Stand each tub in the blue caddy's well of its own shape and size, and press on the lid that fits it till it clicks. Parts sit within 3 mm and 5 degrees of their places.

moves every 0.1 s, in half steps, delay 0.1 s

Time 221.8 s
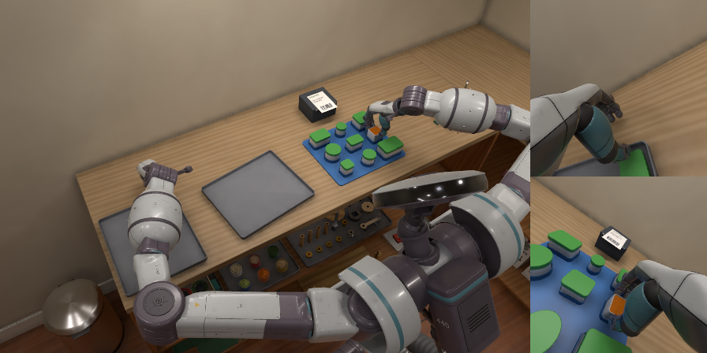C550 R599799566500600500451500587038t522529653i533588654m508588654e722751506 L394802501489598514561518423058t521481653i534402655m509403654e431747358

L505508492
L507508488
L510508486t500504501
L509506485
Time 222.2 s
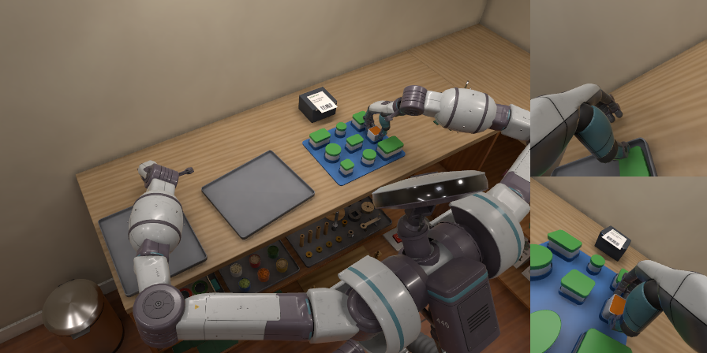C550 R599799566500600500451500587039t522529653i534588654m509588654e722751506 L396802499489598514561518423054t522477653i534402655m509403654e431747356

L508506483t500507501
L509508485t499508500
L507508488t499508500
R500502500499500498500 L503506493t499508500
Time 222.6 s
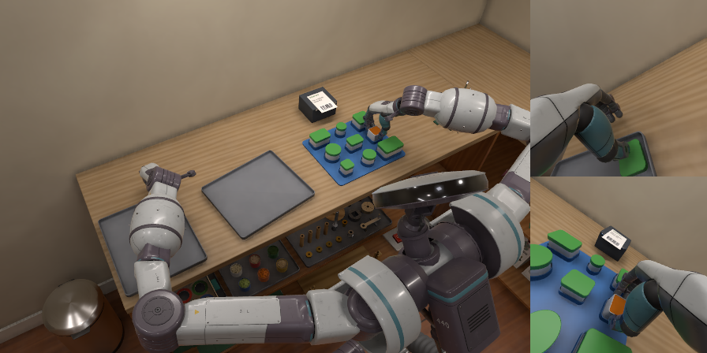C550 R599799566500600500451500587039t522529653i534588654m509588654e722751506 L397802497489598514561518423056t522479653i534402655m509403654e431747353

L502504496496502498500t499508501
L504500495495504496500
L508496490491504494500t500506500
L513492483490504492500t500503500
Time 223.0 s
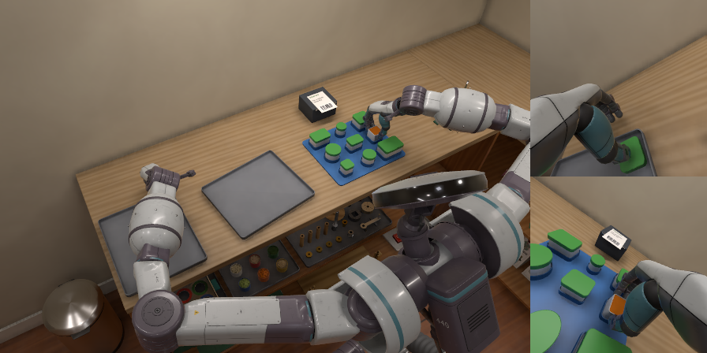C550 R599799566501600500451501587038t522529653i534588654m509588654e722751507 L398802495492599510560513421063t521486654i534402655m509403654e431747353

L522490474490506492500t500498500
L528494466487506491500t500495500
L530496462488506493500
L530498465491504494500
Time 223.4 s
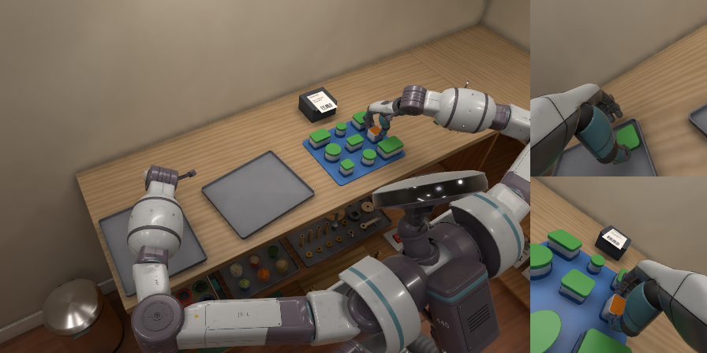C550 R599799566501600500451501587038t522529653i534588654m509588654e722751507 L404801488498600503557504418060t521483654i534402655m509403654e431746349

L523500473494502494500
L513502483e500494488
R500500500500500500500 L506502491
hold
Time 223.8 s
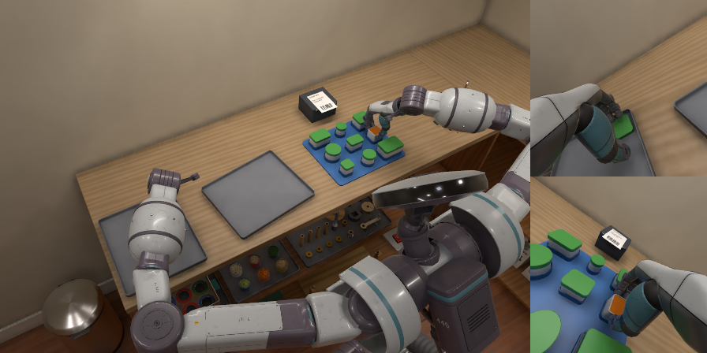C550 R599799566501600500451501587039t522529653i534588654m509588654e722751506 L407801484500600500556500417059t521482654i534402655m509403654e432746346

Rt504534489
hold
R500502500t503526493i498485497m500487497 L499498503
R500500500t501509498i499495499m500495499 L498488504
Rt499500500i500501500m499500500 L495480508
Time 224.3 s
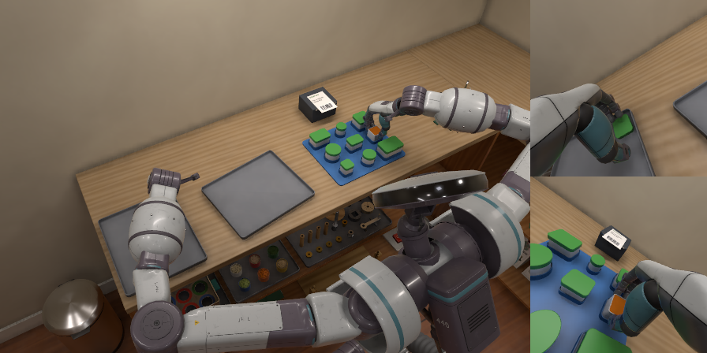C550 R599799566501600500451500587039t522528653i534588655m510588655e722751506 L407800484500600500556500417059t521482654i534402655m509403654e432746346

Rt499500500m500501500 L488484519
Rt499500500i500501500 L483496530
Rt500500499m500501500 L486508523
Rt500498500i500502500m500503500 L494514509
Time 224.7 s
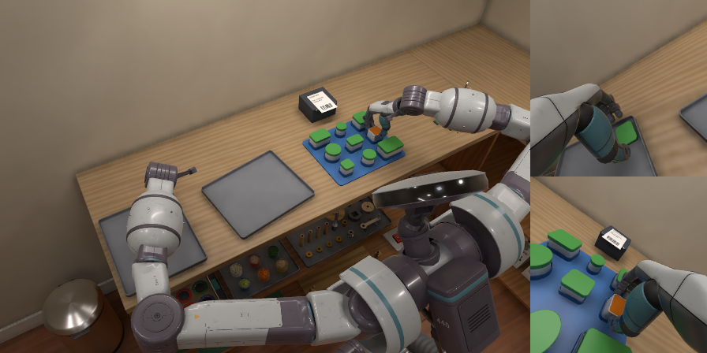C550 R599799566501600500451501587043t521526653i534590655m509590655e722751506 L405799489500600500556500417059t521482654i534402655m509403654e431745351

R500498500t500493500i500506500m500507500 L499510498500498500500
R500496500t500493500m500508500 L501504497
R500482500t500496500i500502500m500507500
R498466501t500501500m500506500
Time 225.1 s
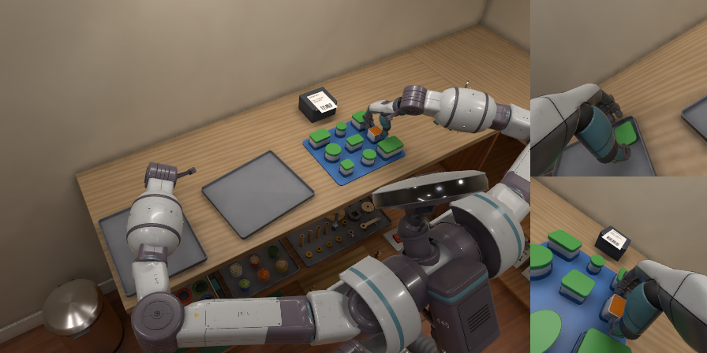C550 R599797566501600500451501587056t521520653i534595655m509596654e722751506 L405800488500600500557500418059t521482654i534402655m509403654e431745351

R497438502t500501500
R493414497500496500500t500501500m500498500
R486400490500494500500m500496500 L500500500
R475400483500494500500m500496500e474468519
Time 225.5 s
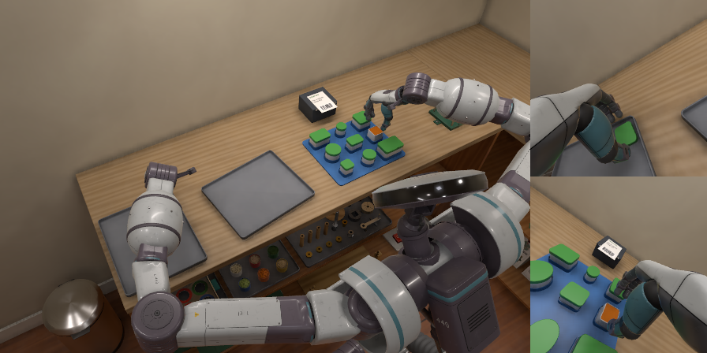C550 R598781565501600500449500586054t521521653i534595655m509597654e720748508 L405800488500600500557500418059t521482654i534402655m509403654e431745352

R456410471500494500500e462458526
R439424460499494498500
R426446450499494498500
R417466444500494500500 Le500488500
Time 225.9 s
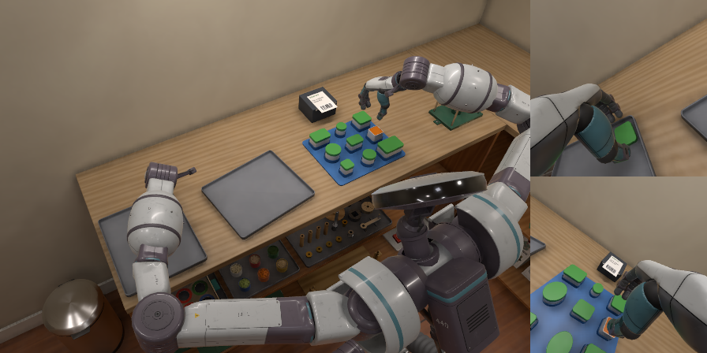C550 R586764557501600500446500584053t521521653i534595655m509595654e710740515 L404800489500600500557500418059t521482654i534402655m509403654e431746352

R414486439500492500500
R411494438500492500500
R411502438498494501500
R409502439498494501500e423472535
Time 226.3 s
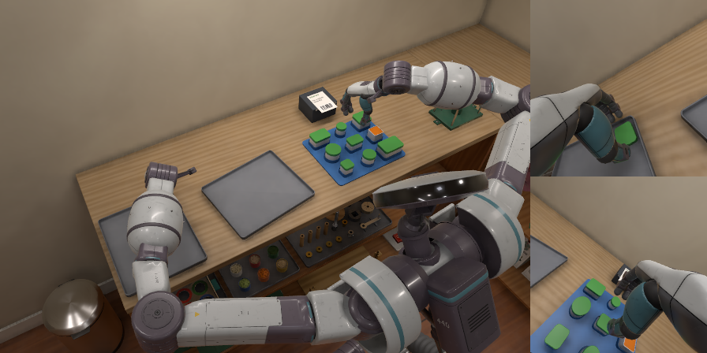C550 R567762543501600500441500581053t521521653i534595655m509595654e696733523 L405800489500600500557500418059t521482654i534402655m509403654e431745352

R411500438500494500500e421466532
R411498438500492500500e415470530
R411498438500492500500e416470528
R411502438498494501500e406472524
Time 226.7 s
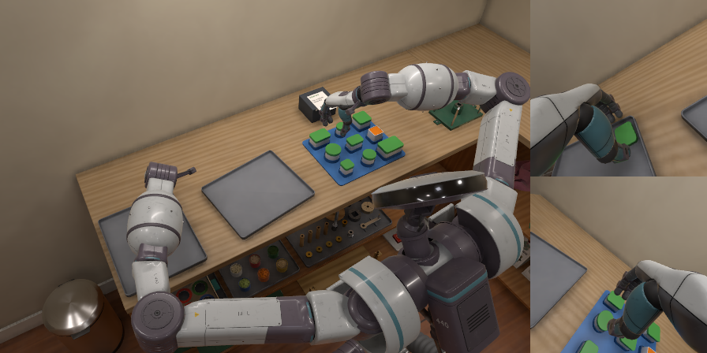C550 R548762530501600500437501578053t521521653i534595655m509595654e677726530 L405800488500600500557500418059t521482654i534402655m509403654e431745352

R411500438499494503500e406474520
R412502440501492502500e405474515
R412500440500492500500e400474511
R411500438498494501500e398478508
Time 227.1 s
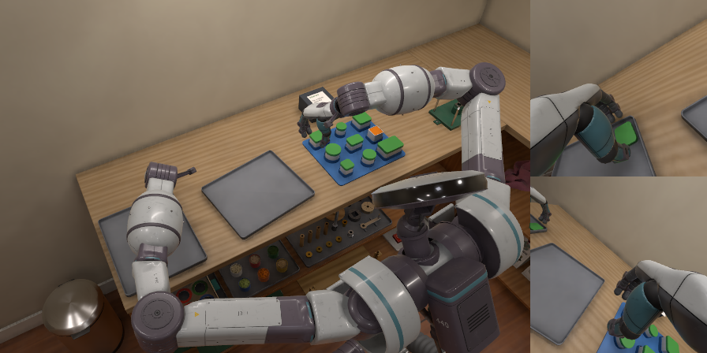C550 R529762517501600500433501575053t521521653i534595655m509595654e656720533 L405800489500600500557500418059t521482654i534402655m509403654e431745352

R411500438499494503500e398476501
R411500438501492502500e401476497
R411498438501492502500e400484495
R411500438500494500500e399484491
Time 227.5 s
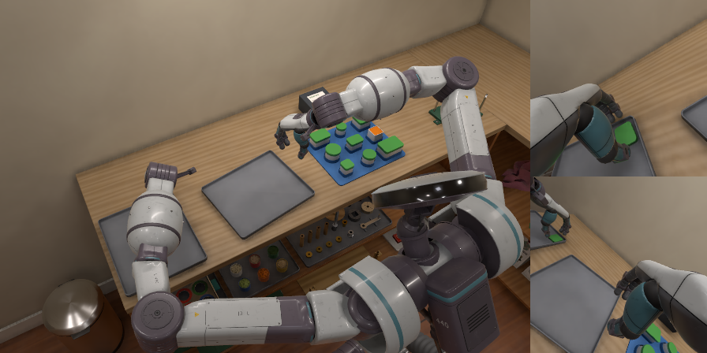C550 R509762503501600500430501571053t521521653i534595655m509595654e634715532 L405800489500600500557500418059t521482654i534402655m509403654e431745352

R412500440498494501500e399484483
R411500438499494503500e402486480
R411500438501494502500e402490477
R411500438501492502500e404490471
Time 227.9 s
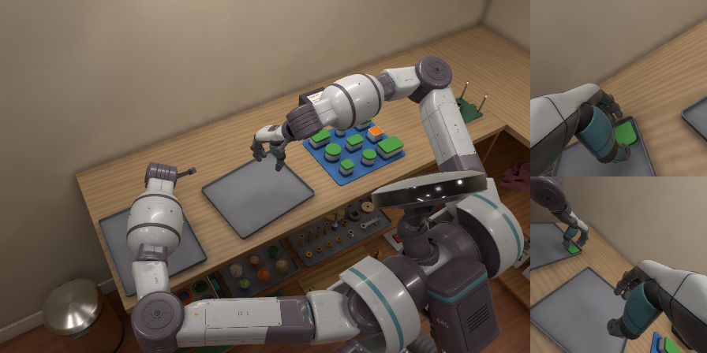C550 R490762490501600500427501568053t521521653i534595655m509595654e611712528 L405800489500600500557500418059t521482654i534402655m509403654e431745352

R414500439501492502500
R419500443499494503500
R429500452499496503500e429498470
R445502462e444492472
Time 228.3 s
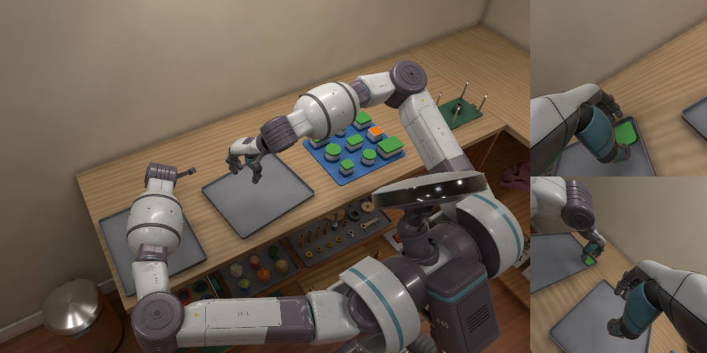C550 R473762477501600500424501565053t521521653i534595655m509595654e593711521 L404800489500600500557500418059t521482654i534402655m509403654e431745352

R469508477e466500484
R489514490
hold
R501502502
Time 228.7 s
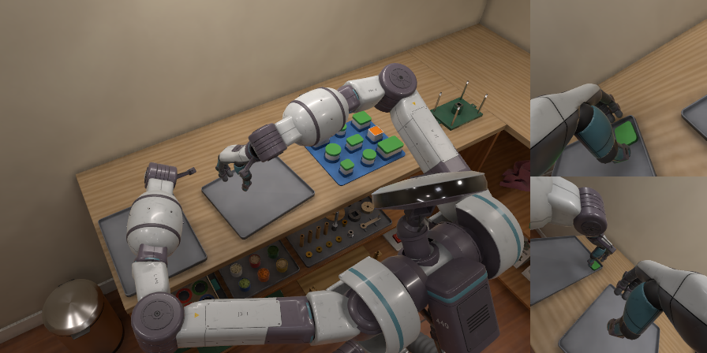C550 R469764474500600500424500565053t521521653i534595655m509595654e588711519 L404800489500600500557500418059t521482654i534402655m509403654e431745352

hold
R500500500
hold
hold
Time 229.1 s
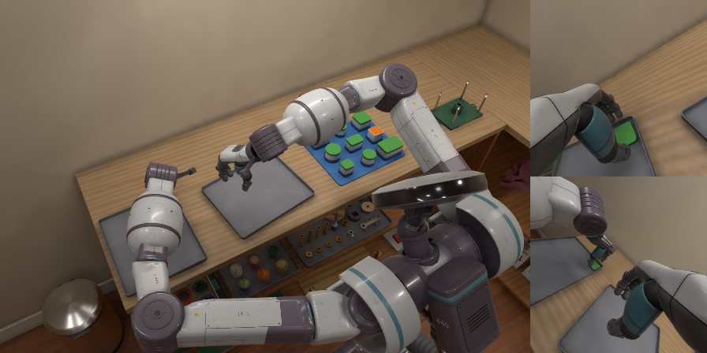C550 R469764474500600500424500564053t521521653i534595655m509595654e588712519 L404800488500600500557500418059t521482654i534402655m509403654e431745352

L490500511501500502500
L478500526505498504500
L468502539509496506500e498496530
L464504544510496508500e499496532
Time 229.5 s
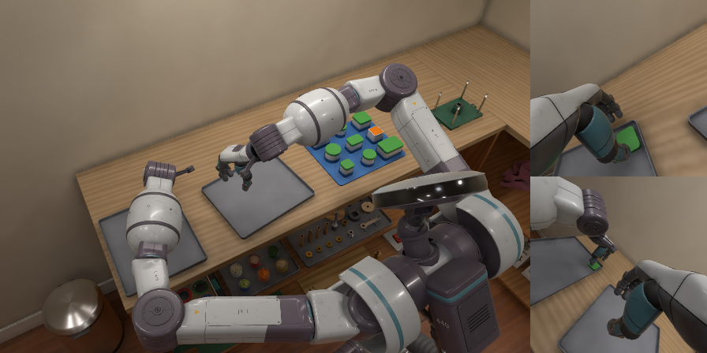C550 R469764474500600500424500565053t521521653i534595655m509595654e588711519 L400800493498600503558504419059t521482654i534402655m509403654e431745355

L466502540511496510500
L473504532514494510500
L484506520514494510500
L493508507510496508500
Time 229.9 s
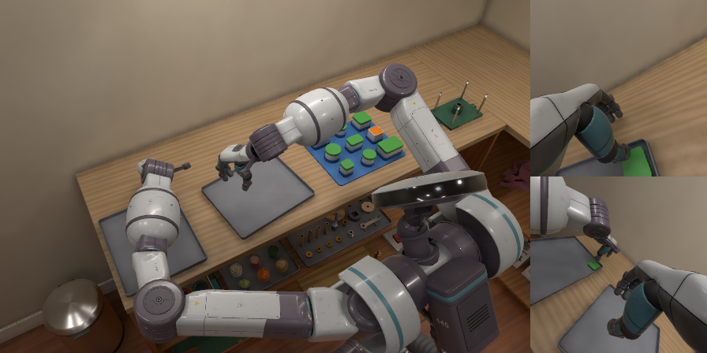C550 R469764474500600500424500565053t521521653i534595655m509595654e588712519 L394801501491599511560514422059t521482654i534402655m509403654e431746359

L497512502506498506500
L498516501
L502512499
L502510496
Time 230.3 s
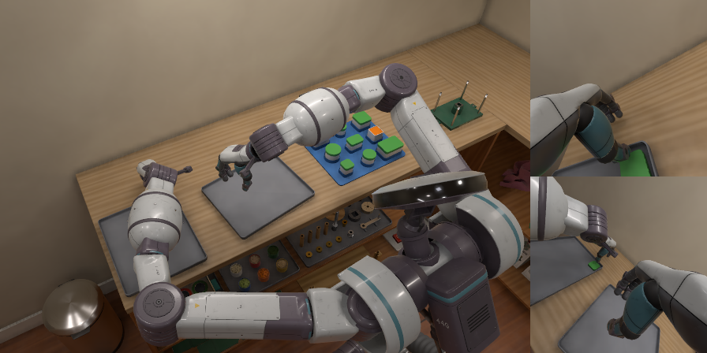C550 R469764474500600500424500565053t521521653i534595655m509595654e588712519 L394802501489598514561518423058t521481653i534402655m509403654e431747358

L503508493t501500500
L507508488t501501500
L509508485t501503500
L509506485
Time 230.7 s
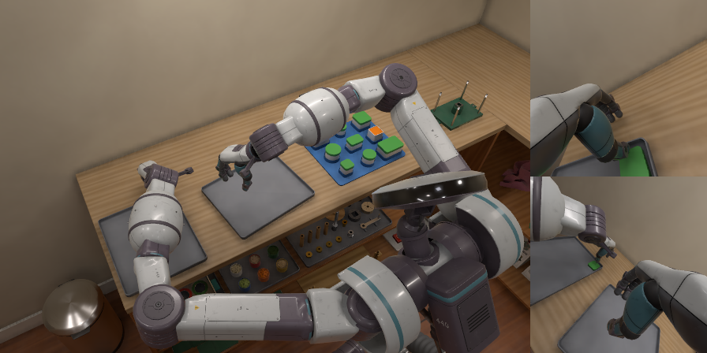C550 R469764474500600500424500565053t521521653i534595655m509595654e588712519 L395802499489598514561518423054t522477653i534402655m509403654e431748356

L509506485t500507500
L509506485t500508501
L507506488t500508501
L503506493t499508501
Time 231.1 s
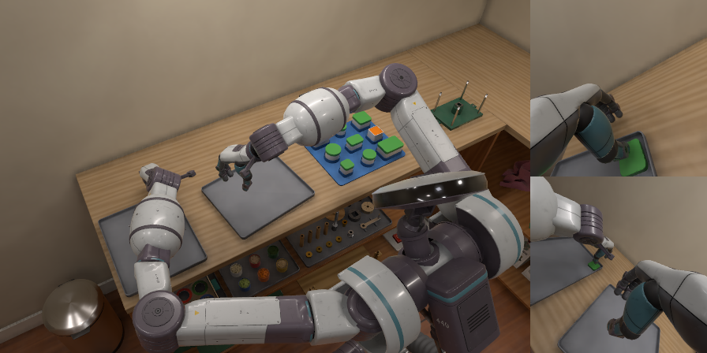C550 R469764474500600500424500565053t521521653i534595655m509595654e588712519 L397802497489598514561518423055t522478653i534402655m509403654e431748353

L502504496496502498500t499509500
Re500500500 L504500495495504496500e501488502
L508494490491504494500t499508500
L513490483490504492500
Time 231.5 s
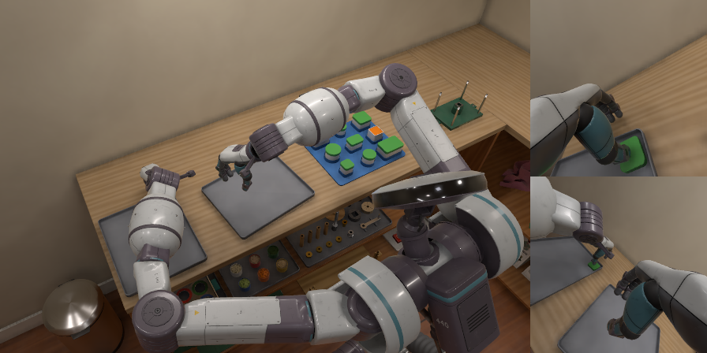C550 R469764474500600500424500565053t521521653i534595655m509595654e588712519 L398802495492599510560513421063t521486653i534402655m509403654e431747353

L521490473490506492500t500498500
L527494464489506490500t500495500
L530498462490504492500t500494500
L530500465491504494500
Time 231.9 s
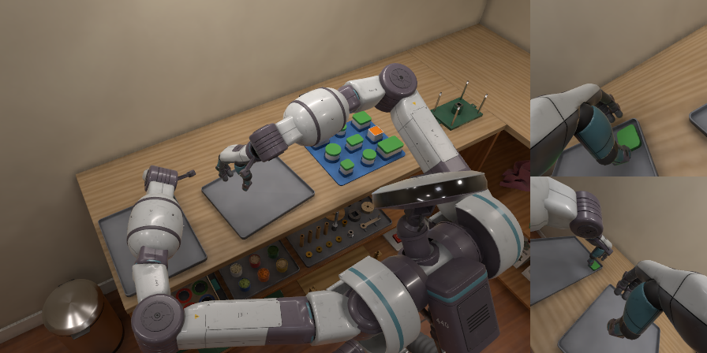C550 R469764474500600500424500564053t521521653i534595655m509595654e588712519 L404801488498600503557504418060t521483653i534402655m509403654e431746349

L523502473492504495500
L514500484
L507500493
L502500499499500498500
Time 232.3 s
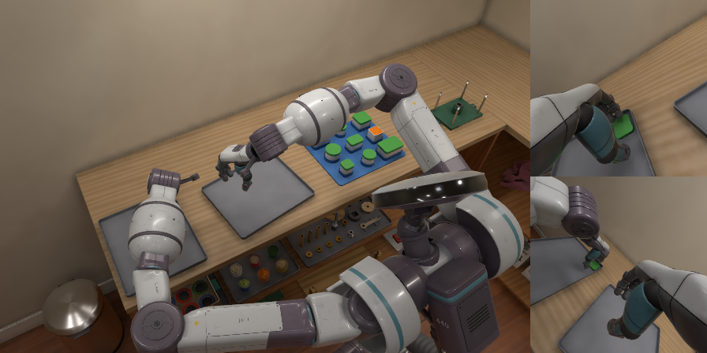C550 R469764474500600500424500565053t521521653i534595655m509595654e588712519 L407801484500600500556500417059t521482653i534402655m509403654e432747346

L500500500
hold
L500498500
L498488504
L495480508e502486511
